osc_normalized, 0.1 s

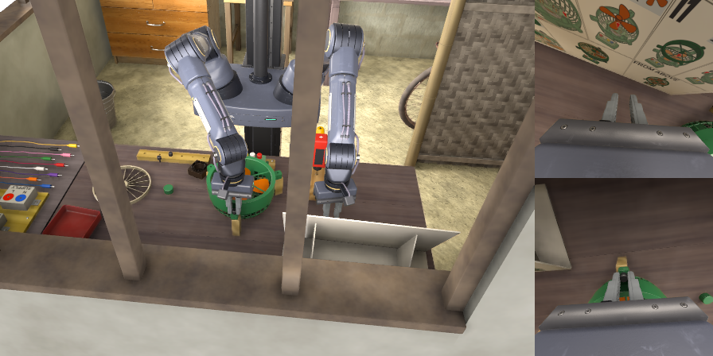R 606 -3 105, 0 0 -100, -2 -100 0, 13. L 582 279 92, 0 0 -100, 26 -97 0, 20. Base. Camera 1511 174 1085, -73 -7 -68, -10 99 1

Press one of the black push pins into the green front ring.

[-0.001, 0.000, 0.007, 0.000, 0.000, 0.000, 0.56, 0.003, 0.000, -0.002, 0.000, 0.000, 0.000, 0.63, 0.000, 0.000, 0.000]
